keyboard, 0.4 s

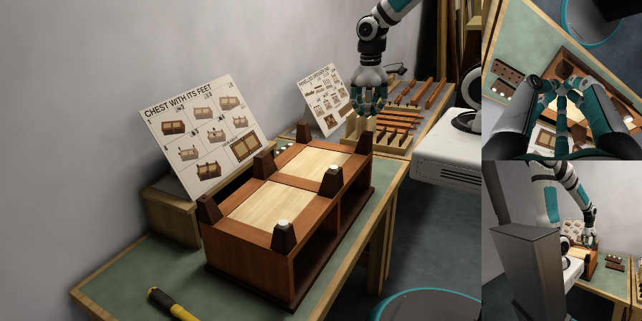R 359 406 1046, 0 100 1, -80 0 -60, 19, tips 0 -19 146, 18 -6 147, 10 14 147, -10 13 147, -16 -5 147. Base. Camera 1457, -5 46 89, 99 11 0

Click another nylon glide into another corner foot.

> d2 f17 s4 x15
